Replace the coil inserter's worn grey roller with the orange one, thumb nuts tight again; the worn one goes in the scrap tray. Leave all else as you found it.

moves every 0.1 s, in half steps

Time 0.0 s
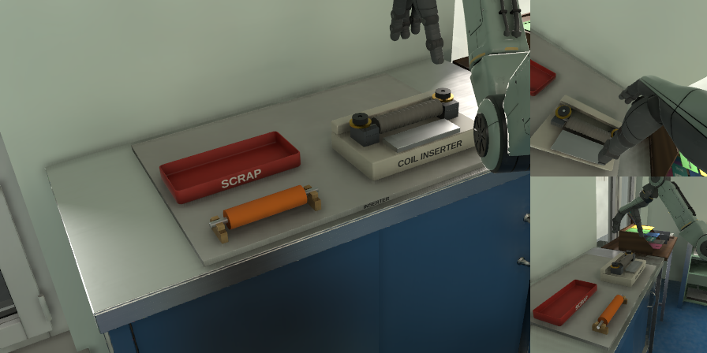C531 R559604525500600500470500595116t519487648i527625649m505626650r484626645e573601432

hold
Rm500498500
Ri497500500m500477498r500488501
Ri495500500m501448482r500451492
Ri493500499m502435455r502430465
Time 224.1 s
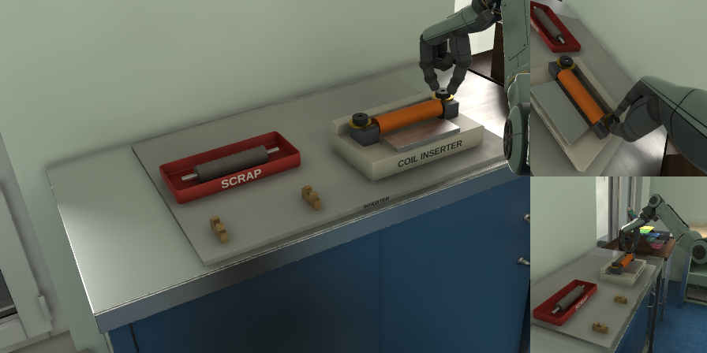C531 R575631536500600500434500576006t518538648i521573650m508553589r487548580e586611443

R500512500498584500500
R500512498500586500500i499501500
R500514498500584500500
R500514500498582500500t502500500
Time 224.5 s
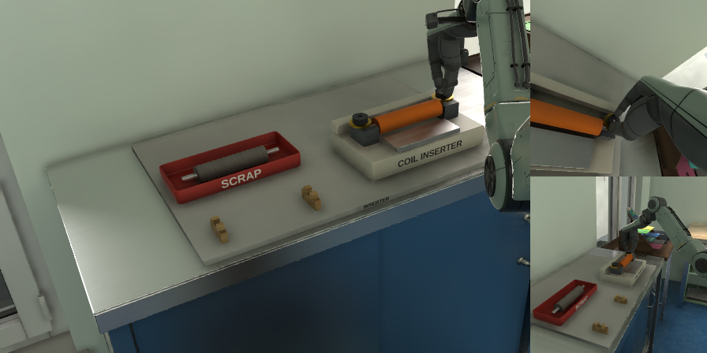C531 R575631536499600500492499600006t519539649i521574650m508553589r487548580e579620435

R500514500498582498500
R500514500500584498500
R500512500500586498500t503500500
R500512500498586500500
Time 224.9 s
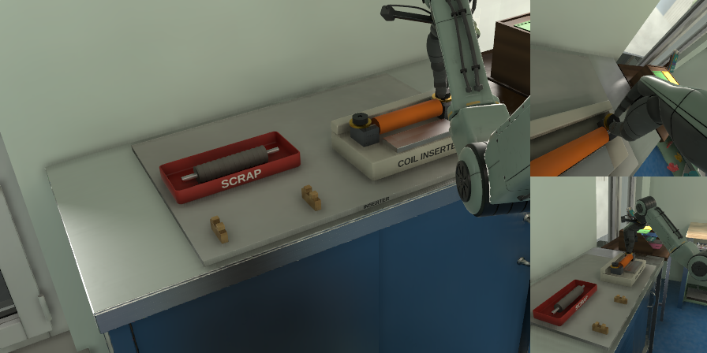C531 R575631536499600501553500585006t519539649i521574650m508553589r487548580e569620435

R500514500498586500500
R500514500498584498500
R500512500498584498500t502501500
R498504500500562498500
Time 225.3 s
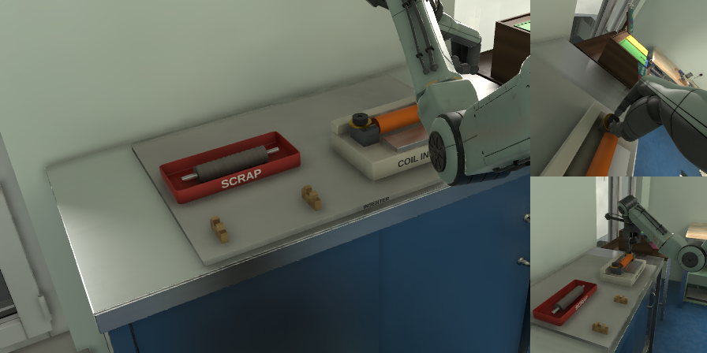C531 R575631536500600500592500539006t520538649i521574650m508553589r487548580e561612443

R498492500500528498500
R500488500t502501500
Rt500501500i500499500
Rt498500500
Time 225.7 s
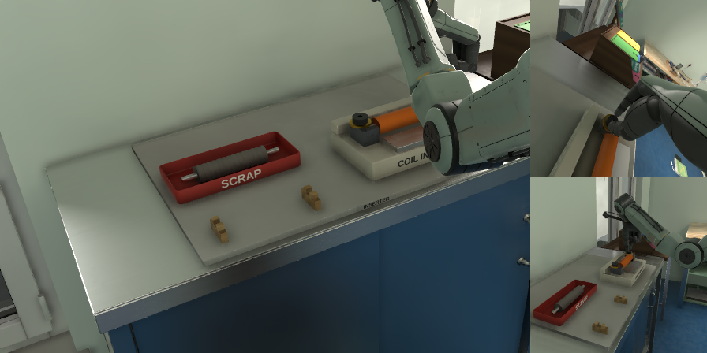C531 R575629536500600500594500533005t521539649i521574650m508553589r487548580e560609445

hold
hold
R500500500500480500500t500496500i500503500
R500498500500448500500t500493500i499507500
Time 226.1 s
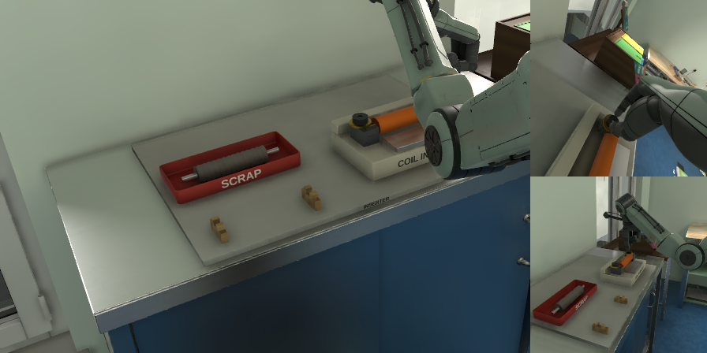C531 R575629536500600500590500544007t520538649i521575650m508553589r487548580e560610444

R502500498500428500500t500490500i499510500
R502500498500424500500
R502500500500424500500
R500500502500422500500
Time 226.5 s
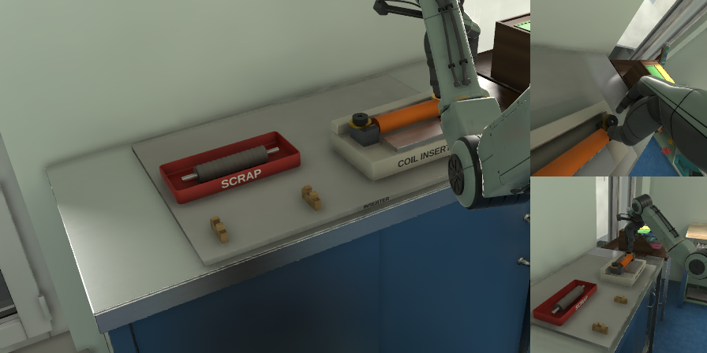C531 R575629536501600500550500586020t520529649i520583650m508553589r487548580e567618437

R500500500500422502500
R500500498500424502500
R500498500502424502500
R500500500502424502500
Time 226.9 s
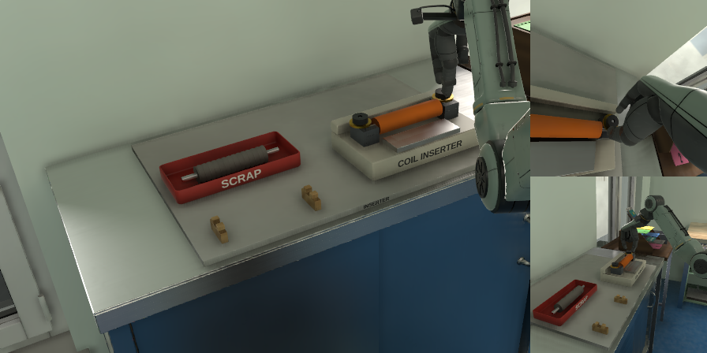C531 R575629536501600500493500600021t520529649i520584650m508553589r487548580e576620435

R500500500500426502500
R500500502500426502500
R502500500500424502500
R502498500500424502500
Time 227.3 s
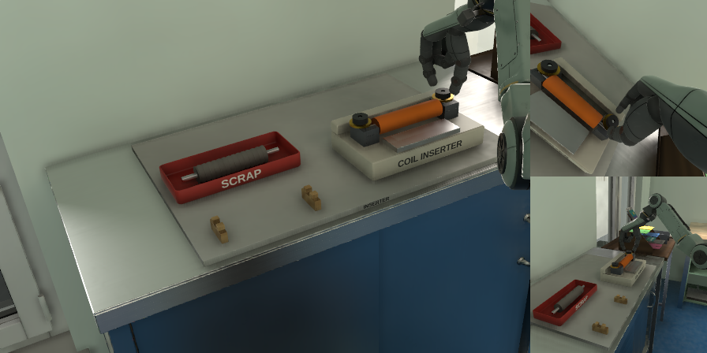C531 R575629536501600500446500584021t520529649i520584650m508553589r487548580e584615440

R500498500498424502500
R500500500498426502500
R500508500500446502500
R500520500500476502500
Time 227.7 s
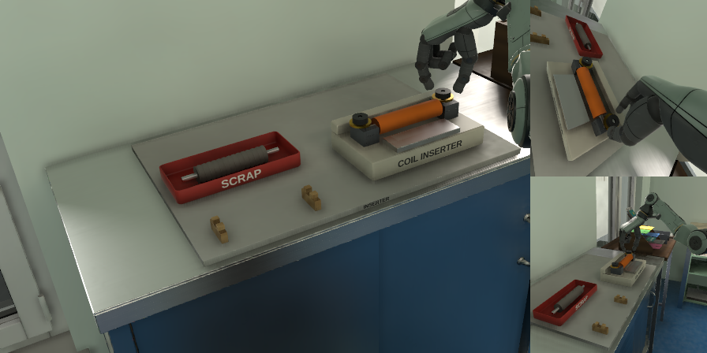C531 R575631536500600500410500544021t520529649i520584650m508553589r487548580e589604448

R500522500
hold
hold
Rt500502500i500498500
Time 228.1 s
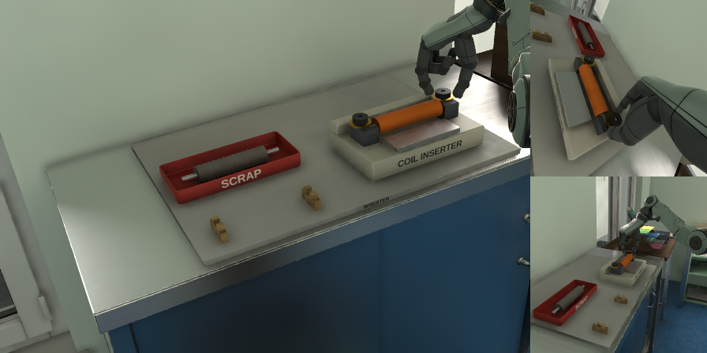C531 R575633536500600500410500544021t520529649i520584650m508553589r487548580e589604448

R500500500500502498500t500506500i500495500
R498500500500504500500t500506500i501494500
R498500498500504500500t500506500i501494500
R500500498500504500500t500500499i501493500
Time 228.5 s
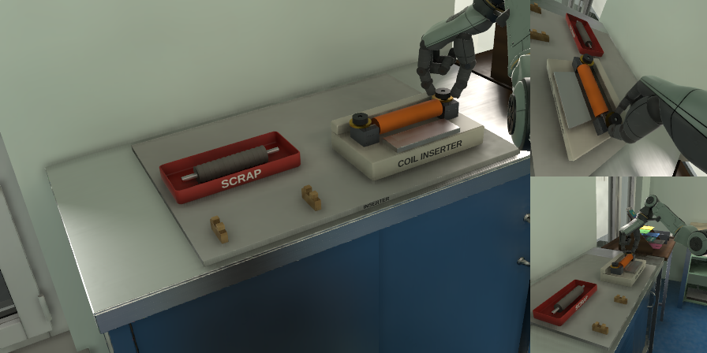C531 R575633536500600500411500546014t519534649i521579651m508553589r487548580e589605448

R500500500500506500500t501509497i501489497m500500499r500500499
R500500500500506500500t502520494i503479493m500500496r500500496
R500500498500504500500t503529491i504472489
R500500498500508500500t504528491m500500496r500500496
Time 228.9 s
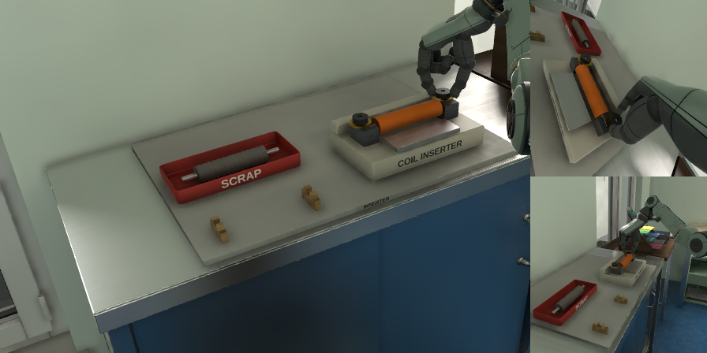C531 R575633536500600500413500550011t518535648i521577650m508553586r487548576e589606447

R502500500500522500500t505528491i505473490m500500496r500500497
R502500500500538500500m500500496r500500497
R500500500500546500500m500500496r500500497
R500500500500548500500t506528491m500500496r500501497
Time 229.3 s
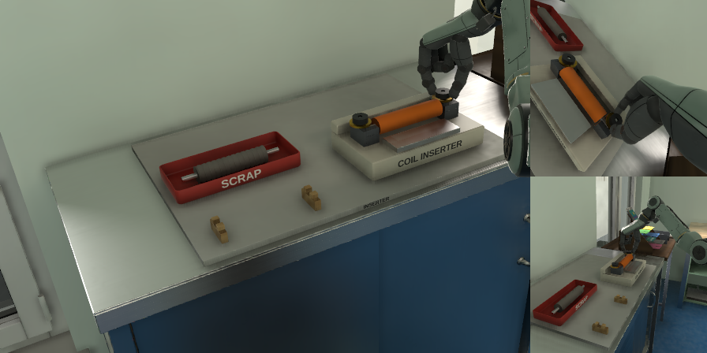C531 R575633536500600500431500572011t515535648i523577650m508553581r487549572e587612442

R502500500500548498500
R502500500500548498500t510528491m500500497r500501497
R502500500500548500500m500501497r500501497
R502500500500544500500
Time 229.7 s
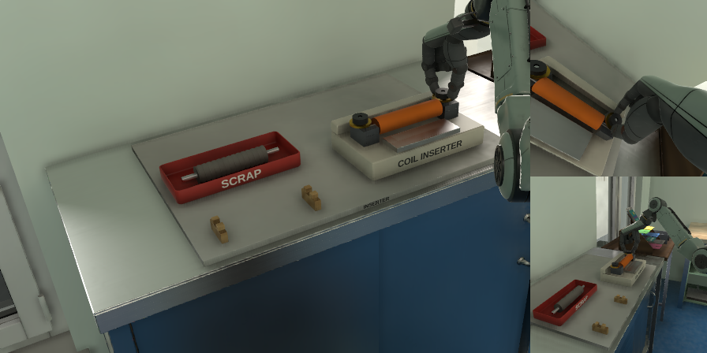C531 R575633536499600500462500592010t514536648i523576650m508554577r487550569e582618437

R500498498500530498500t513527491m500501498r500501498
R500498498500516498500
hold
Rt515527491r500501500
